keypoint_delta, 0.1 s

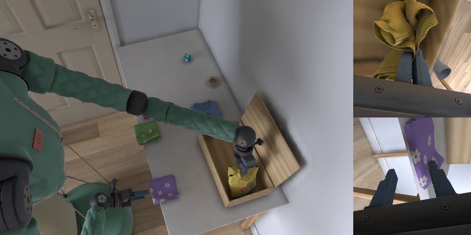R -165 1366 377, 87 41 27, 39 -91 12, 50. L 295 1226 443, 12 92 -37, 27 -39 -88, 4. Base. Camera 2155, -1 86 51, 100 1 0

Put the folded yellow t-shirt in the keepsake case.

R500500500500500500500500500 L494510519505491485503497492 B500500500
